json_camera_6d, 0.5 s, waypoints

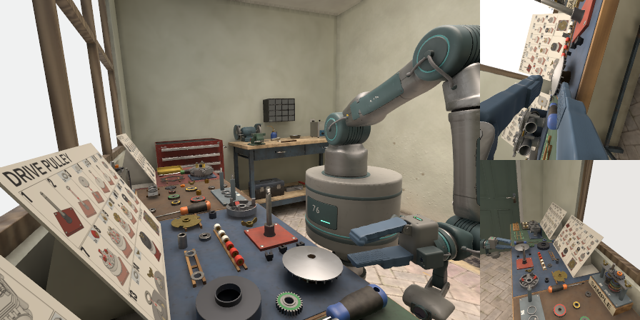R 228 189 449, -99 14 -6, 13 98 17, 31. Base. Camera 300, -5 -99 -16
{"arm": {"position": [0.228, 0.189, 0.449], "rotation": [-0.084, -0.163, 0.983, 0.127, 0.977, 0.173], "gripper": 0.031}, "base": [0.000, 0.000, 0.000]}

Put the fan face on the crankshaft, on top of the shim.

{"arm": {"position": [0.188, 0.201, 0.448], "rotation": [-0.090, -0.166, 0.982, 0.138, 0.974, 0.177], "gripper": 0.031}, "base": [0.000, 0.000, 0.000]}
